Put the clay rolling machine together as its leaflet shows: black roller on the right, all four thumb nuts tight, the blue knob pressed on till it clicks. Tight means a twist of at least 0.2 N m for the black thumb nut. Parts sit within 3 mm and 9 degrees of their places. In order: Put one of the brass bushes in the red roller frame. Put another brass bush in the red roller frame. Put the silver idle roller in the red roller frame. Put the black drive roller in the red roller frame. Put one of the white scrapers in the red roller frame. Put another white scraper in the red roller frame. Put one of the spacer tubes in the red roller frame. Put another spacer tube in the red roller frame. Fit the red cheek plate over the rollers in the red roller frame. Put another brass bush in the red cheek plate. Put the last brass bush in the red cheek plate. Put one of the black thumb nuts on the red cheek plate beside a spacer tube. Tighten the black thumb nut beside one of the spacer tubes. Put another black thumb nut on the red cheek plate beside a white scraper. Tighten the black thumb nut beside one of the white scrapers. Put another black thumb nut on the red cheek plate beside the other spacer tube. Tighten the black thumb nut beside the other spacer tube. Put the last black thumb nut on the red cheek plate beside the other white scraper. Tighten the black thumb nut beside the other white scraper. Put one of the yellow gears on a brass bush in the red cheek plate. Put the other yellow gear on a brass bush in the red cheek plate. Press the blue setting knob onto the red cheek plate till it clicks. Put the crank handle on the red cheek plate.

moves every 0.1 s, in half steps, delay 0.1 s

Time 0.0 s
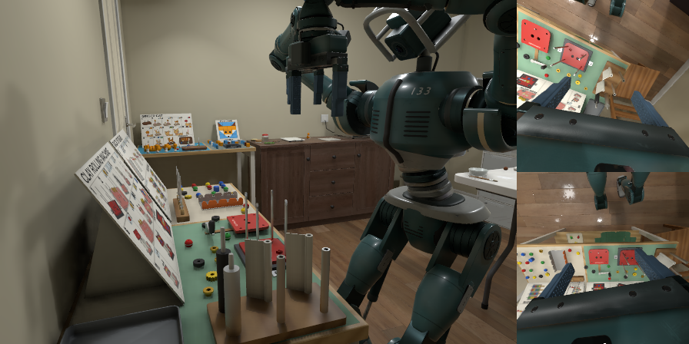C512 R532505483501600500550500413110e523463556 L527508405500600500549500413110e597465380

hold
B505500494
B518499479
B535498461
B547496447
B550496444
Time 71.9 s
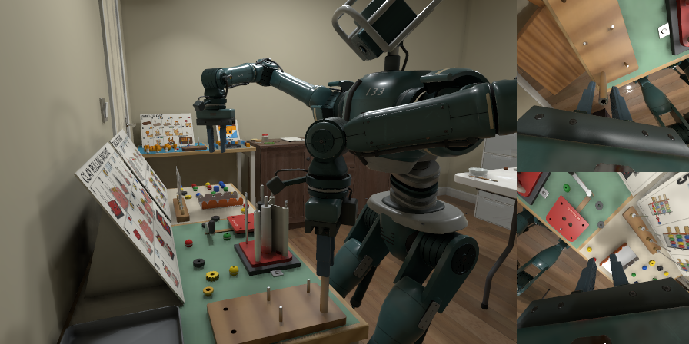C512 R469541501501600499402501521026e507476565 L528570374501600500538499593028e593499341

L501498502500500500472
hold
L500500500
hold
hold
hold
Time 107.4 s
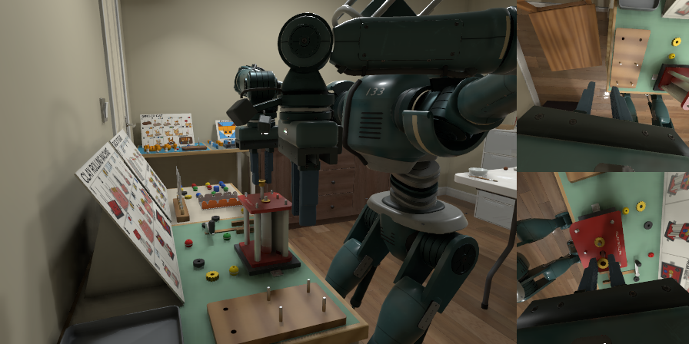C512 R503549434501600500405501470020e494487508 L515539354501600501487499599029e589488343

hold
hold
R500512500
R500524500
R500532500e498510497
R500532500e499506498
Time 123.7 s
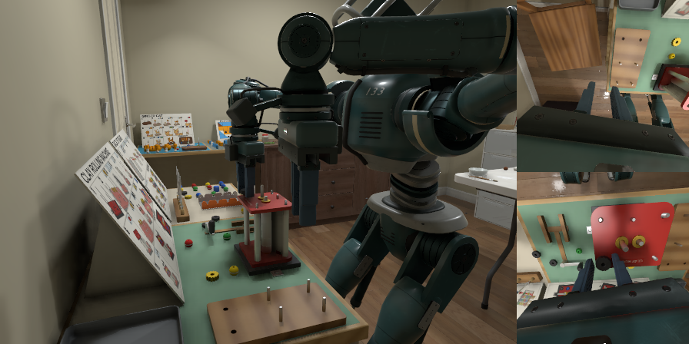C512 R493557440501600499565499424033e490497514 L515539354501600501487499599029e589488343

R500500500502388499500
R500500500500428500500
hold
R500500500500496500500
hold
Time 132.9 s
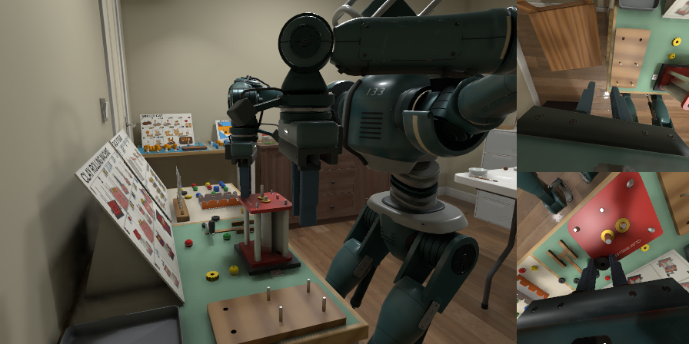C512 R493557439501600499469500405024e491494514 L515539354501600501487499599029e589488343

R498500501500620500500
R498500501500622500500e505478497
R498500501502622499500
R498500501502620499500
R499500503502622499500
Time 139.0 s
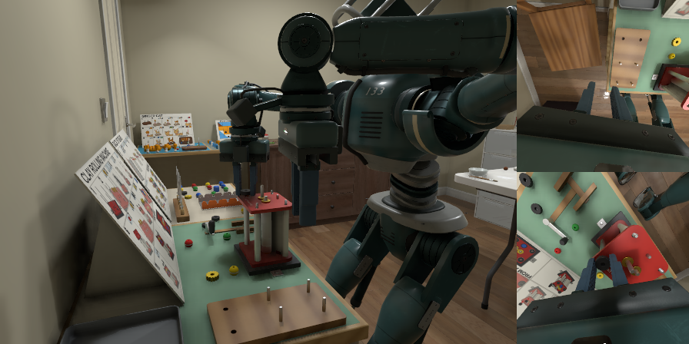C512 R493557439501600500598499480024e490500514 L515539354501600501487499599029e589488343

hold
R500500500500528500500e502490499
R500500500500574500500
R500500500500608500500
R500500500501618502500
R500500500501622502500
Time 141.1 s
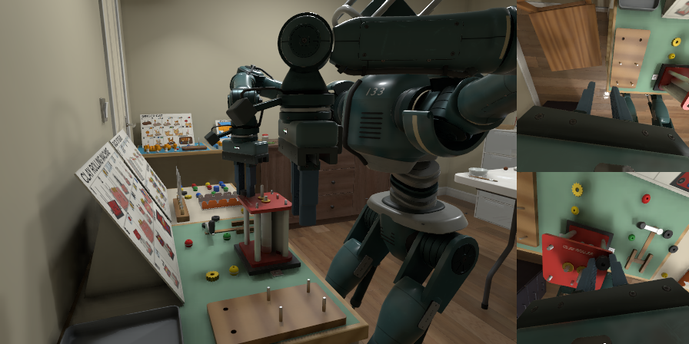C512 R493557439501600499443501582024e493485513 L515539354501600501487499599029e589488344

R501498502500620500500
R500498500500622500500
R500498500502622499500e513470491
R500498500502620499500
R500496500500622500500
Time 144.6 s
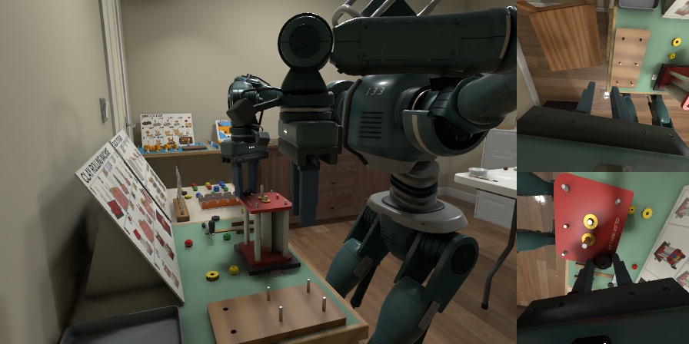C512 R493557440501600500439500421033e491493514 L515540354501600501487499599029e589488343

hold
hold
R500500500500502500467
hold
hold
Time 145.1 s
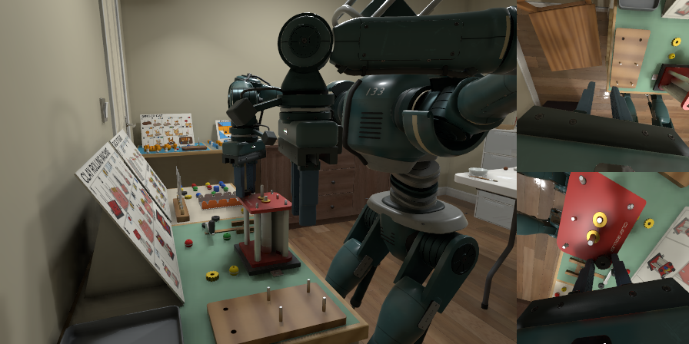C512 R493557439501600500442500418025e491493514 L515539354501600501487499599029e589488343

hold
R500500500500508500500
R500500500500546500500
R500500500500590500500
R500500500500612500500
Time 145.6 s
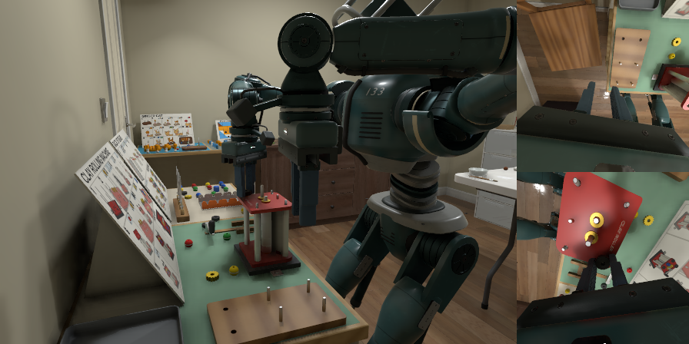C512 R493557439501600500426501433024e491492514 L515539354501600501487499599029e589488343

R500500500500616500500
R500500500500614500500
R500500500500614500500
R500500500500614500500e507478496
R500500500500616500500
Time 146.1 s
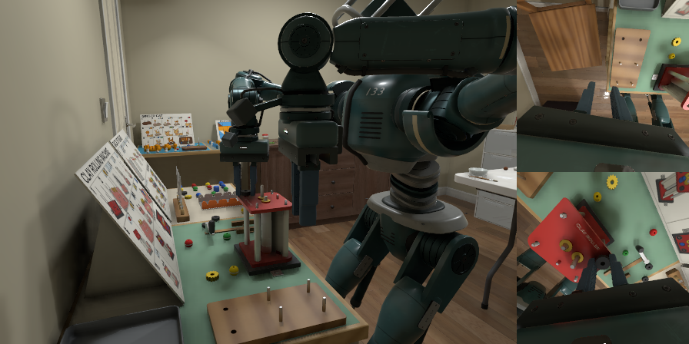C512 R493557439501600500405501532024e492489513 L515539354501600501487499599029e589488343

R498500501500616500500
R498498501500616500500
R498498501500616500500
R498498501500616500500
R498498501500616500500e510474493
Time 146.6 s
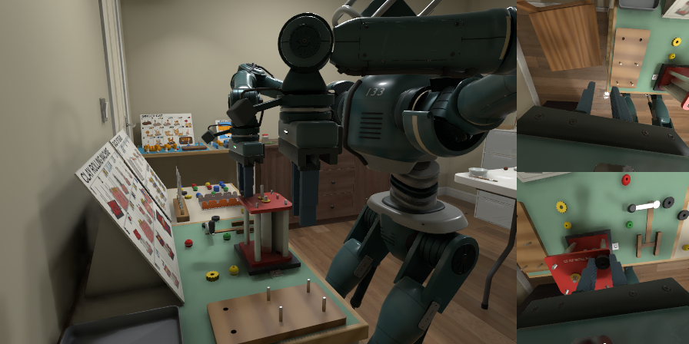C512 R493557439501600499481501598024e494484512 L515539354501600501487499599029e589488343

R498498501500618500500
R498498501500616500500
R498498501500616500500
R500498500502618499500
R500498500500612500500
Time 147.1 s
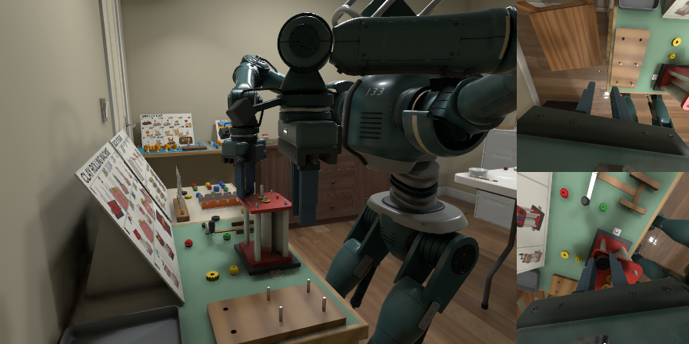C512 R493557440501600499575500566025e497478510 L515539354501600501487499599029e589488344

R499498498500572500500
R499498498500526500500
hold
hold
R498498501500502500510
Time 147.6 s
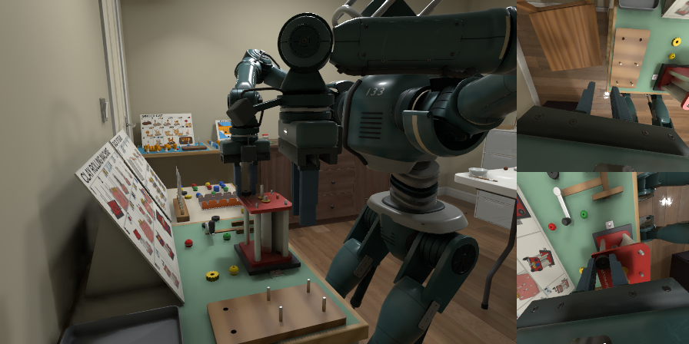C512 R493557440501600500596499529024e498476509 L515539354501600501487499599029e589488343

R498498501500502500509
hold
hold
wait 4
R502502499
hold
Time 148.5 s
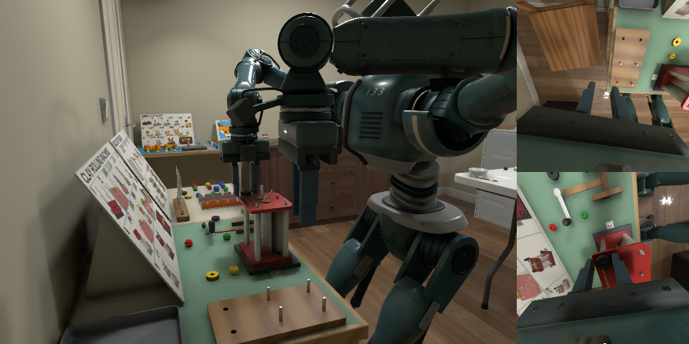C512 R493557440501600500596499528033e498476509 L515539354501600501487499599029e589488343

hold
hold
R501482502500500500505
R498464504
R485454517500496500500
R471460533500490500500
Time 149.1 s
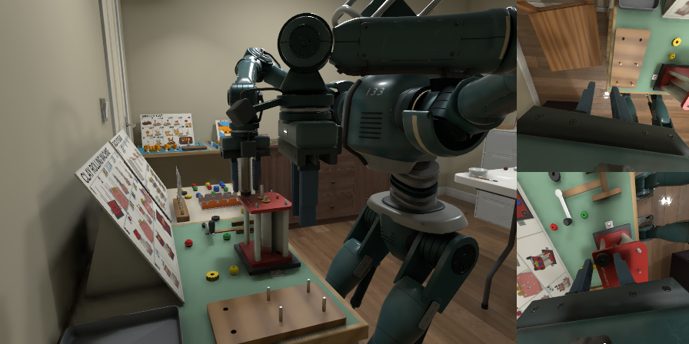C512 R493552440501600500596499529038e499473512 L515539354501600501487499599029e589488343

R456494553500484500500
R446532567500482500500
R442558572500480500500
R443568573500480500500e482534550
R443572573500480500500
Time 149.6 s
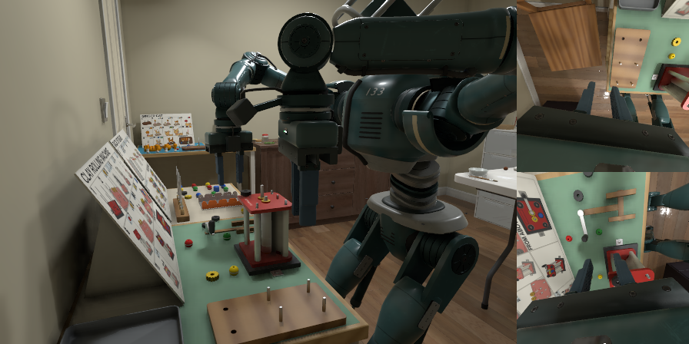C512 R480557456501600500590499543038e495479526 L515539354501600501487499599029e589488343

R442570572500480500500
R442572572501480502500
R446574567501482502500
R457574555500486500500
R469570540500488500500
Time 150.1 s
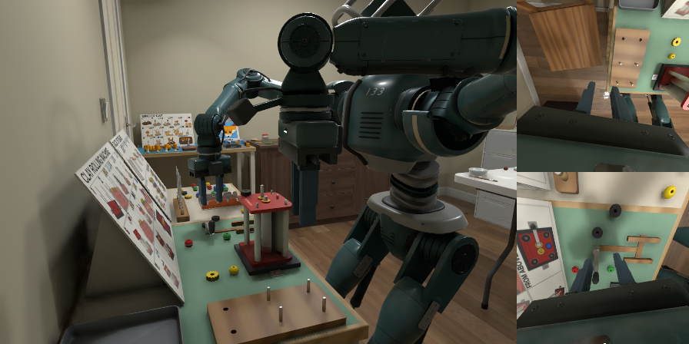C512 R465576474501600500581499558038e491491537 L515539354501600501487499599029e589488343

R483554521
R492534510
R498514501
R500504500
hold
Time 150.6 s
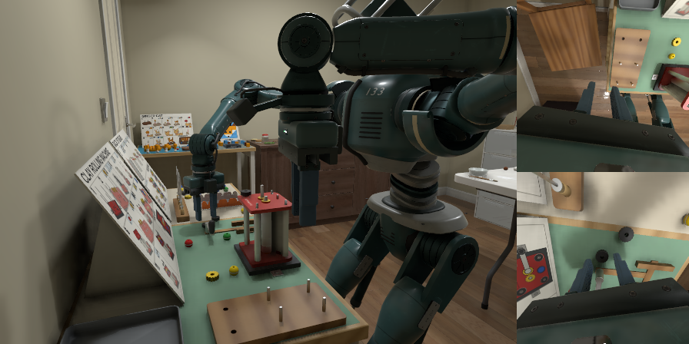C512 R462587478501600500579499561038e490496537 L515539354501600501487499599029e589488343

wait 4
R499498498
hold
hold
hold
R499508498
R499516498
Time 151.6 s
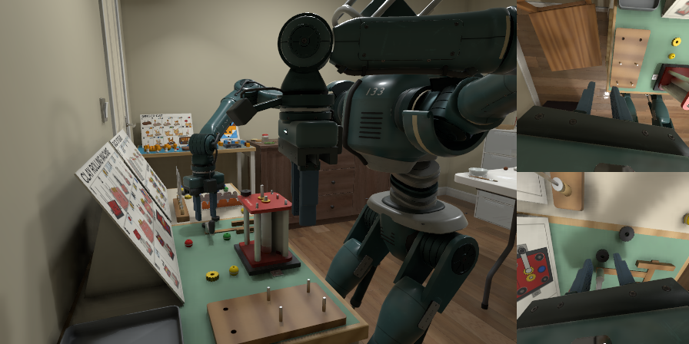C512 R462587478501600500579499561038e490496537 L515539354501600501487499599029e589488343

R501526497
R501530497
R500526500
R500518500
R500508500
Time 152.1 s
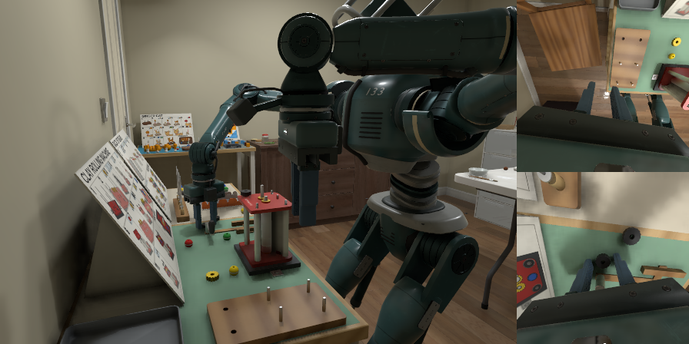C512 R462593477501600500579499561038e490499535 L515539354501600501487499599029e589488343

hold
hold
R500500500500500500462
hold
hold
hold
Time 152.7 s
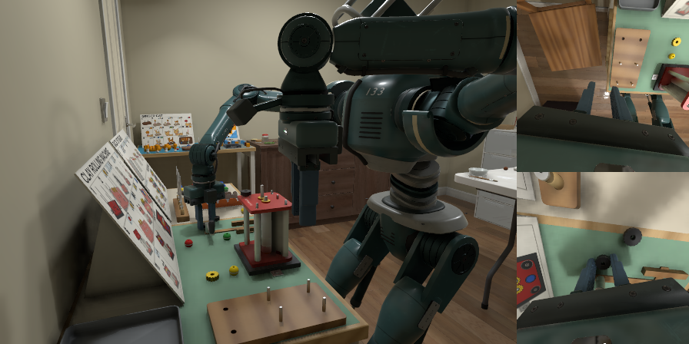C512 R462593477501600500579499561025e489500535 L515539354501600501487499599029e589488343

hold
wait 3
R500482500
R503460498500496500500
R512442492500482500500
R522434483502464499500
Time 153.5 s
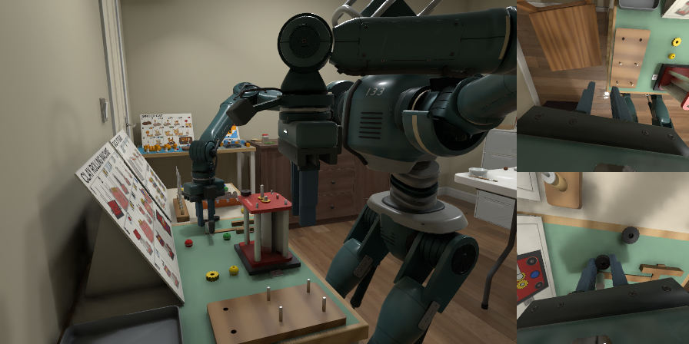C512 R462588477501600500577500563024e490496537 L515539354501600501487499599029e589488343

R536440474502446499500
R546450468500432500500
R549458465500426500500
R551458464499426498500
R551458464501426497500
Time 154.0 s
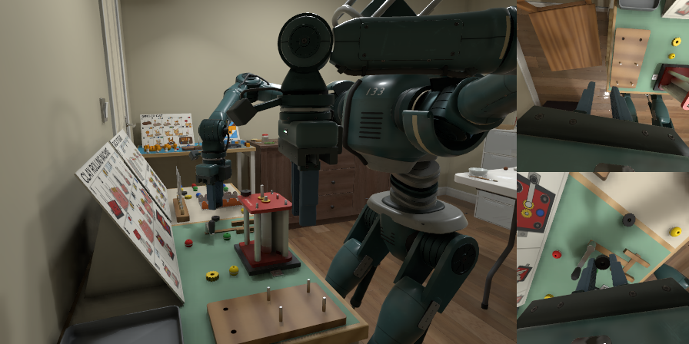C512 R473574470501600500531500595024e492489536 L515539354501600501487499599029e589488343

R551458464500426500500
R551458464500426500500
R552458463499424498500
R550458463499424498500
R551460464500424500500
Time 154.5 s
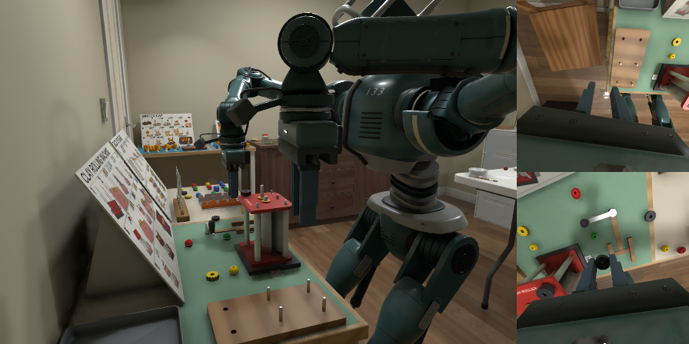C512 R487562460501600500463501593024e492485531 L515539354501600501487499599029e589488343

R552462463500426500500
R552464463499424498500
R551470464501424497500e504488466
R551478464500426500500
R549486465500428500500
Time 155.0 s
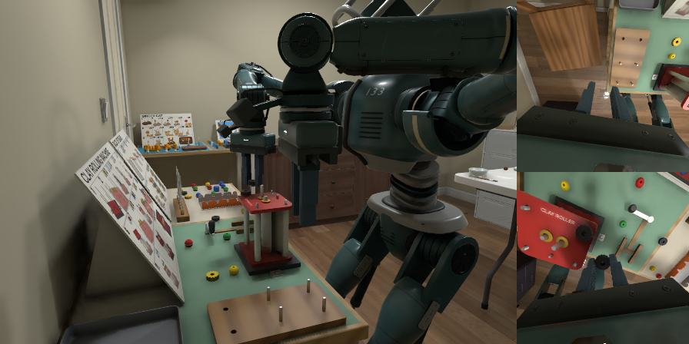C512 R500553451501600500412501547024e493482522 L515539354501600501487499599029e589488344

R544494469500434500500
R532500476499452498500
R520504487499470498500
R508504495500486500500
hold
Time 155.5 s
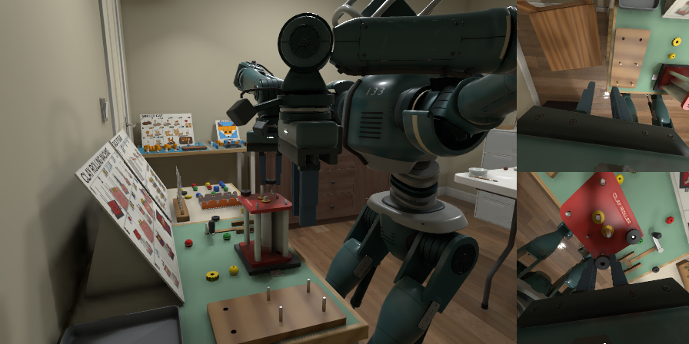C512 R509552445501600500400501504024e493484517 L515539354501600501487499599029e589488343

hold
R500500500
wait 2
R500502500
R498506501
R498510501
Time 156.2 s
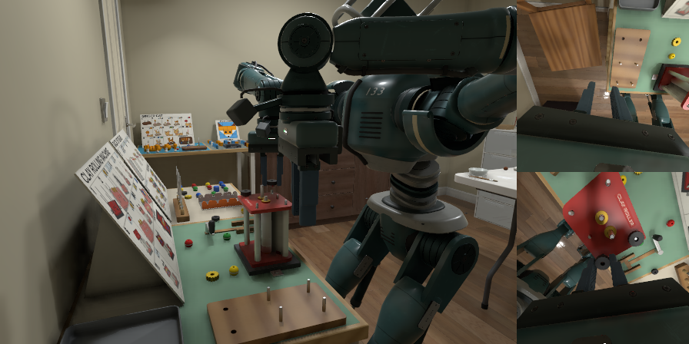C512 R509553445501600500400501503024e493484516 L515539354501600501487499599029e589488343

R498512501
R501512502
R501512502
R500512500
R500510500
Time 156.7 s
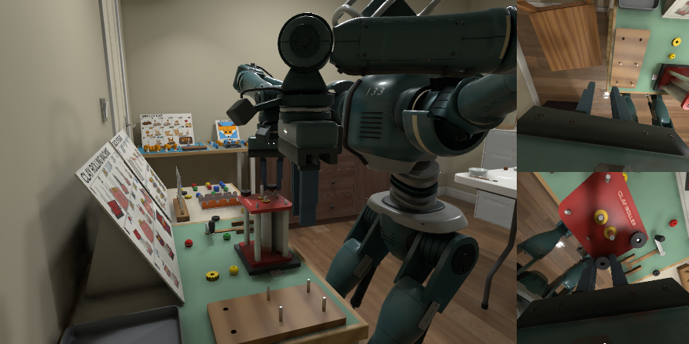C512 R509556445501600500400501504024e493485516 L515539354501600501487499599029e589488343

R499506498
R497504499
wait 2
R497504499500548500500
R497504499498596501500e508480497
R497504499500618500500
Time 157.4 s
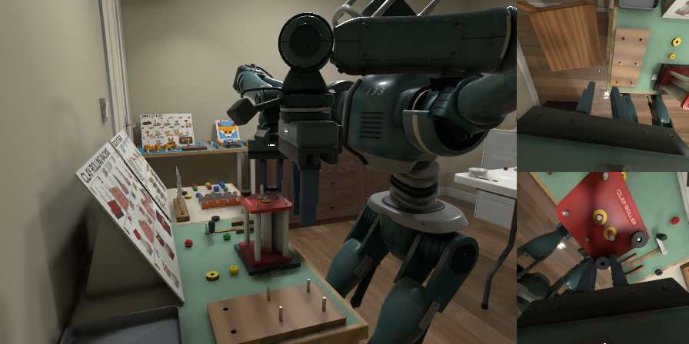C512 R509556445501600500403501526024e493484516 L516539354501600501487499599029e589488343

R497504499500620500500
R497504499500620500500
R496502501500620500500
R496502501501620502500e514468493
R496502501501622502500
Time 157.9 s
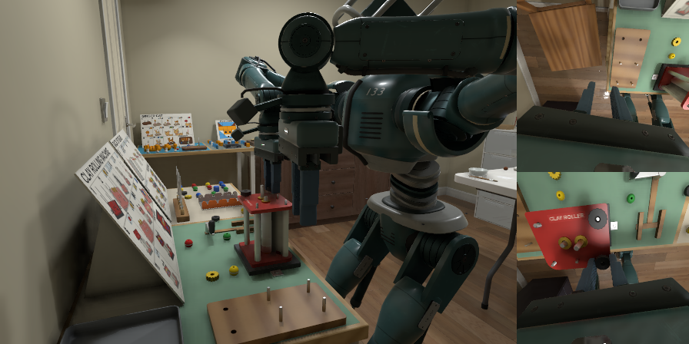C512 R509556445502600500478501597024e496477515 L516539354501600501487499599029e589488343

R496502501501622502500
R496502501501620502500
R494502502501620502500
R495502503500612500500
R495502503501572502500
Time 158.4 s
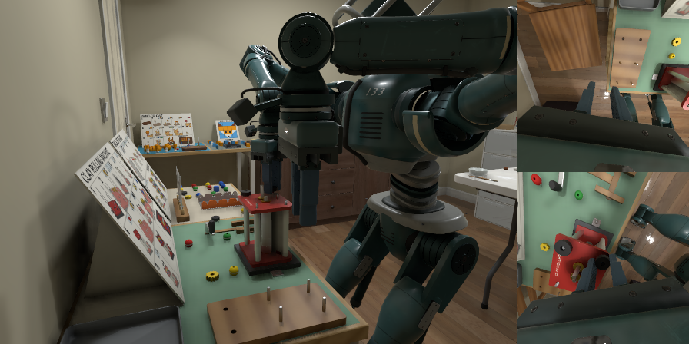C512 R509556444501600499576499565024e500470512 L516539354501600501487499599029e589488343

R495502503501528502500
hold
hold
R495502503501502502510
R495502503501502502509
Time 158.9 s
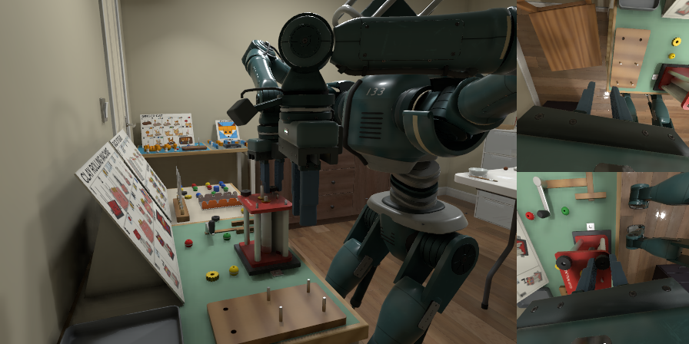C512 R509556444501600499588499548025e501469512 L516539354501600501487499599029e589488344

R498500501500500500500
hold
R502500499500492500500
R502500499500450500500
R500500500500406500500
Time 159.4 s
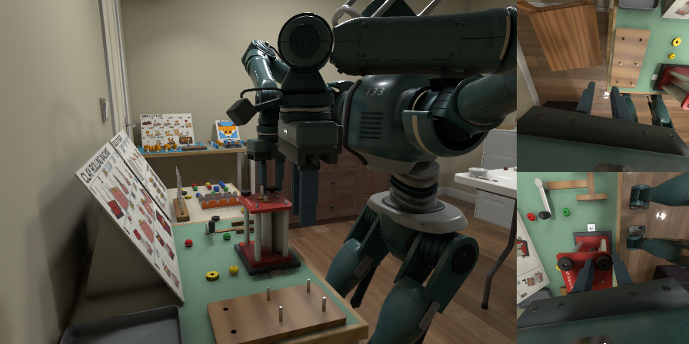C512 R509557445501600499585499553033e500470512 L515539354501600501487499599029e589488344

R498500501500386500500e484526508
R500502500501380502500
R502500499500378500500
R500500500500378500500
R498500501500380500500
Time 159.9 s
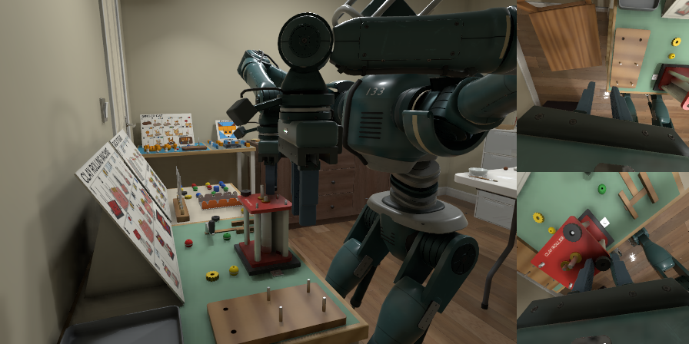C512 R509557445501600500495501600033e496478515 L515539354501600501487499599029e589488343

R501502502500378500500
R500502500500380500500
R500500500500380500500e494518502
R500500500500380500500
R502500499500380500500
